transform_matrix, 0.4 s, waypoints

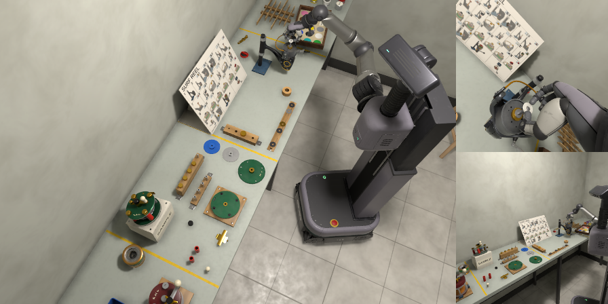R 337 -524 238, 6 11 -99, 87 -49 0, 9, tips 14 24 90, 15 53 93, 6 37 53, -9 37 47. Base. Camera 725 806 1515, -3 -50 -87, -100 6 0
matrix: 0.483 0.874 0.057 0.337 0.867 -0.486 0.108 -0.524 0.122 -0.003 -0.993 0.238; gripper: 0.009; thumb: 0.014 0.024 0.090; index: 0.015 0.053 0.093; middle: 0.006 0.037 0.053; ring: -0.009 0.037 0.047
base: 0.000 0.000 0.000

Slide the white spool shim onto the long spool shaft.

matrix: 0.483 0.874 0.056 0.337 0.867 -0.486 0.108 -0.524 0.121 -0.003 -0.993 0.229; gripper: 0.000; thumb: 0.015 0.028 0.089; index: 0.016 0.045 0.089
